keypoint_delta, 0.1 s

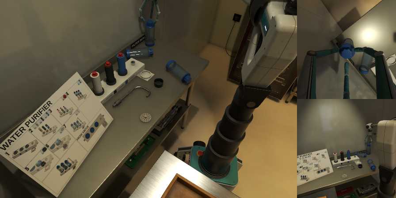R 11 699 1332, -6 100 5, -22 3 -97, 60, tips 0 -36 199, 32 18 200, -31 18 199. Base. Camera 884, 0 74 67, 100 0 0

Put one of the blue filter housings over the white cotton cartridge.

R500518500501500504499500495t500500500i500500500m499500500 B500500500
